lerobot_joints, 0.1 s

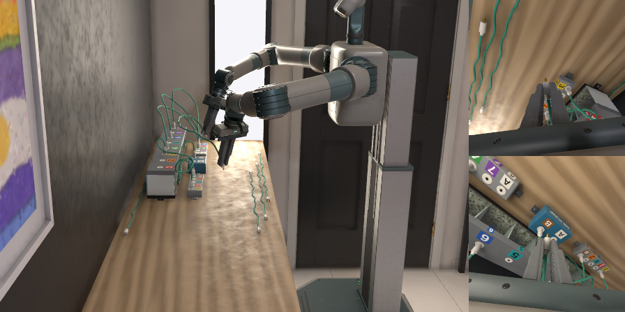R joints 88 60 -102 109 78 -54 16, 636 -299 166, 32 24 -92, -60 80 0, 12. L joints 87 44 -102 121 71 -62 29, 555 127 159, 21 -27 -94, 80 60 0, 12. Torso joints 781. Base. Camera 536 2262 827, -1 -96 -29, -100 1 1
{"right_j1.pos": 87.9, "right_j2.pos": 59.6, "right_j3.pos": -101.8, "right_j4.pos": 109.2, "right_j5.pos": 77.7, "right_j6.pos": -54.4, "right_j7.pos": 16.5, "right_grip.pos": 10, "left_j1.pos": 87.2, "left_j2.pos": 43.8, "left_j3.pos": -102.1, "left_j4.pos": 121.3, "left_j5.pos": 70.9, "left_j6.pos": -61.7, "left_j7.pos": 28.9, "left_grip.pos": 10, "t1.pos": 780.6, "forward.pos": 0.0, "left.pos": 0.0, "turn_left.pos": 0.0}

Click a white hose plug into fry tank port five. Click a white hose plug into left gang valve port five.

{"right_j1.pos": 84.5, "right_j2.pos": 59.9, "right_j3.pos": -99.9, "right_j4.pos": 110.3, "right_j5.pos": 65.0, "right_j6.pos": -49.5, "right_j7.pos": 33.4, "right_grip.pos": 0, "left_j1.pos": 83.8, "left_j2.pos": 41.8, "left_j3.pos": -99.8, "left_j4.pos": 124.5, "left_j5.pos": 58.8, "left_j6.pos": -62.2, "left_j7.pos": 46.7, "left_grip.pos": 0, "t1.pos": 780.6, "forward.pos": 0.0, "left.pos": 0.1, "turn_left.pos": 0.0}
